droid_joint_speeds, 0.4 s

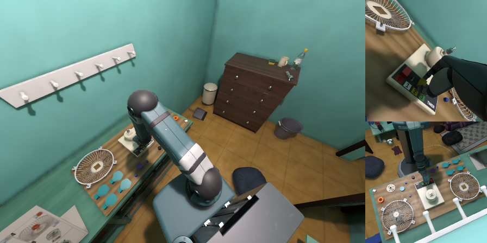R joints -16 50 116 -23 -7, 556 150 848, 3 -7 -100, 93 36 0, 9, tips 15 29 124, 15 62 125, 6 44 63. Torso joints 718. Base. Camera 5 131 1666, 54 -35 -77, -54 -84 0

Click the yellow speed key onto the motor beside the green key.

[0.00, 0.04, -0.01, -0.02, 0.00, 1.00, 0.000, 0.000, 0.000, 0.000, 0.000, 0.000, 0.000, 0.000, 0.000, 0.000, 0.000, 0.000, 0.000]
